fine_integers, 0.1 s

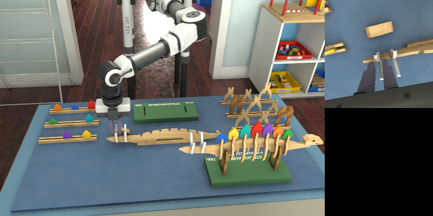R 791 -194 84, 0 -1 -100, -1 100 -1, 15. Base. Camera 1569 -99 739, -81 7 -59, 8 100 1
79076,-19361,8411,-181,31393,-90,1514,0,0,0

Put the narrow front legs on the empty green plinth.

78988,-19058,10511,-318,31392,-90,1514,-3,-4,0
